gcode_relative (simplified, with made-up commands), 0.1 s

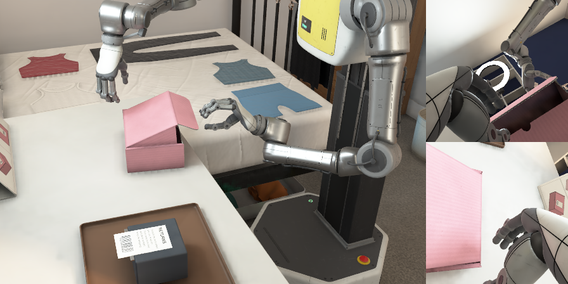R 719 -144 941, -25 -32 -91, 64 66 -40, 61, tips 12 12 134, 25 90 135, 7 90 135, -11 90 131. L 490 19 877, 96 -17 -24, -24 4 -97, 34, tips 14 -26 134, 25 -75 136, 6 -76 135, -11 -76 131. Base. Camera 949 1263 1578, -31 -80 -51, -94 35 1

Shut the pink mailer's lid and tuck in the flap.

T1 G91 G1 X5.7 Y15.9 Z-6.2 A-2.0 B-0.1 C1.5 S65.2
T1 M100 (thumb) -0.1 -1.2 0.0
T2 G91 G1 X0.2 Y0.6 Z0.1 A0.0 B-0.1 C0.1 S33.6
